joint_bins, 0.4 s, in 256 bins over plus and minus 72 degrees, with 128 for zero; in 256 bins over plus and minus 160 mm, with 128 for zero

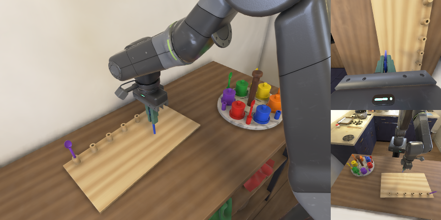R joints -19 37 80 0 62 96, 572 107 171, 0 1 -100, 98 22 0, 7. Torso joints 503. Base. Camera 99 313 631, 68 -36 -64, -52 -85 -7

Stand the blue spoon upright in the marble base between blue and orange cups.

144 118 145 128 121 114 1 128 128 128 128
